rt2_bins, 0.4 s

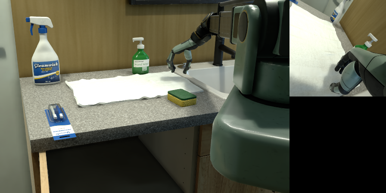R 454 -634 52, 6 -1 -100, 99 16 6, 35, tips 15 22 124, 21 71 125, 4 72 125, -12 71 122. Camera 56 682 419, 36 -87 -34, -92 -39 2

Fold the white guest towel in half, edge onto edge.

0 115 124 128 126 129 185 163 128 128 128 128 128 128 128 128 128 128 128 128
